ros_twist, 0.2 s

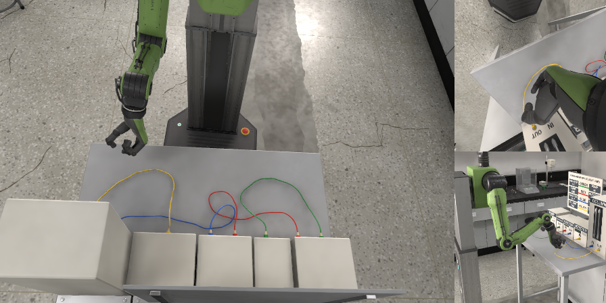R 461 -268 110, 63 -61 -48, -4 59 -80, 14, tips 17 26 106, 17 68 108, 6 43 74, -10 40 66. Base. Camera 898 11 1008, -47 4 -88, -7 99 9

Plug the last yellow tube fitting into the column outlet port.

twist: {linear: {x: -0.107, y: 0.024, z: 0.013}, angular: {x: 0.04, y: -0.01, z: 0.01}}
gripper: {position: 0.014}
thumb: {thumb_x: 0.000, thumb_y: 0.000, thumb_z: 0.000}
index: {index_x: 0.000, index_y: 0.000, index_z: 0.000}
middle: {middle_x: 0.000, middle_y: 0.000, middle_z: 0.000}
ring: {ring_x: 0.000, ring_y: 0.000, ring_z: 0.000}
cmd_vel: {linear: {x: 0.000, y: 0.000}, angular: {z: 0.00}}
